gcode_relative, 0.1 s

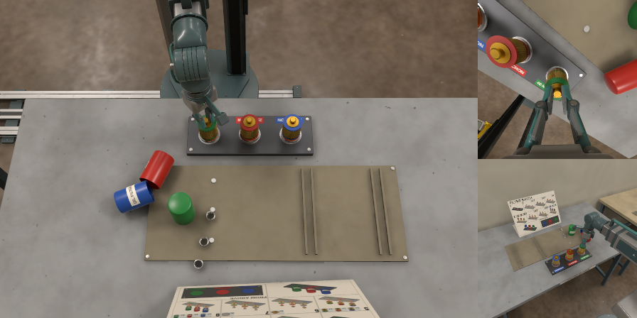R 561 60 100, 3 5 -100, 63 -77 -2, 15. Base. Camera 1167 167 1167, -42 -2 -91, 0 100 -2

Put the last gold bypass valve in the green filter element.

G91 G1 X-0.7 Y0.8 Z0.0 A0.0 B0.1 C1.0 S10.8
